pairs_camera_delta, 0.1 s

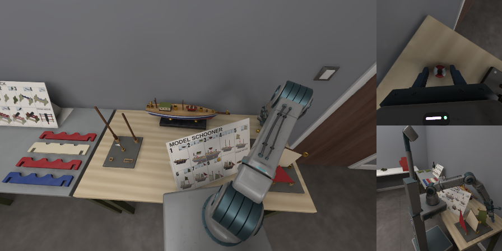R 528 5 1007, 35 38 86, 58 63 -52, 54. Base. Head -7 51. Camera 801, 0 -63 -78

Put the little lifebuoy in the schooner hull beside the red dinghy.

position x=+0 y=+0 z=+0 rotation rx=+0.0 ry=+0.4 rz=-0.3 grip=-15 | base forward=+0 left=+0 turn_left=+0.0 | head pan=+0.0 tilt=-0.1
